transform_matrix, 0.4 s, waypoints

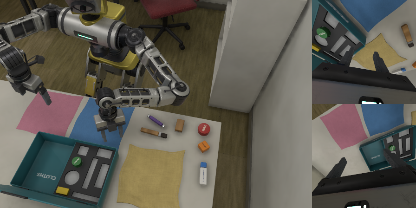R 458 -16 310, 0 0 -100, 0 100 0, 110. L 430 281 158, 20 10 -98, -68 73 -6, 56. Base. Camera 833 647 1132, -52 -22 -82, -39 92 0
right matrix: -1.000 0.000 -0.001 0.458 0.000 1.000 0.000 -0.016 0.001 0.000 -1.000 0.310; gripper: 0.110
left matrix: -0.709 -0.677 0.196 0.430 -0.673 0.733 0.097 0.281 -0.209 -0.063 -0.976 0.158; gripper: 0.056
base: 0.000 0.000 0.000

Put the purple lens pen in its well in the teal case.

right matrix: -1.000 0.000 0.000 0.458 0.000 1.000 0.000 -0.016 0.000 0.000 -1.000 0.310
left matrix: -0.462 -0.884 0.067 0.297 -0.883 0.466 0.053 0.343 -0.078 -0.035 -0.996 0.133
